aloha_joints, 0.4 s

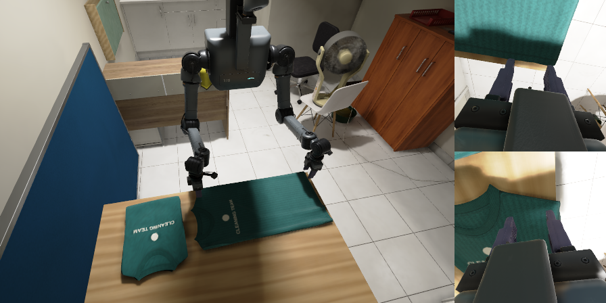R joints 19 9 -9 88 38 -109 59, 521 -300 857, 0 -1 -100, -100 -1 0, 50. L joints 16 5 3 91 15 -107 -108, 513 316 855, 0 -1 -100, -100 -1 0, 49. Torso joints 461. Base. Camera 1142 -273 1838, -65 13 -75, 18 98 1
[0.277, 0.087, 0.051, 1.585, 0.255, -1.874, -1.879, 0.52, 0.328, 0.165, -0.157, 1.530, 0.655, -1.896, 1.027, 0.53, 0.461, 0.000, 0.000, 0.000]

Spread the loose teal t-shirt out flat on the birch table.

[0.245, 0.072, 0.054, 1.546, 0.249, -1.796, -1.875, 0.52, 0.308, 0.122, -0.127, 1.470, 0.657, -1.817, 1.001, 0.53, 0.461, 0.000, 0.000, 0.000]
